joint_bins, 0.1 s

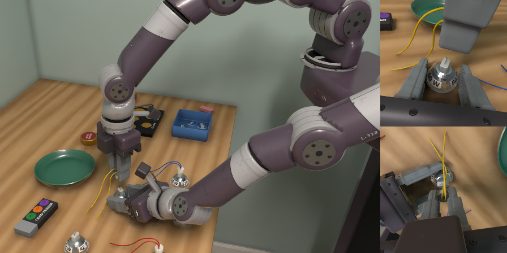R joints 8 60 22 57 0 40 -27, 561 -258 87, 0 0 -100, 34 -94 0, 17. L joints -32 101 12 27 124 36 35, 560 -251 18, 39 -82 -42, -91 -42 0, 48. Torso joints 804. Camera 767 422 654, -42 -74 -53, -89 45 6

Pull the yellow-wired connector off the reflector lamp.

129 123 127 130 128 132 127 0 128 128 128 128 128 128 128 104 128
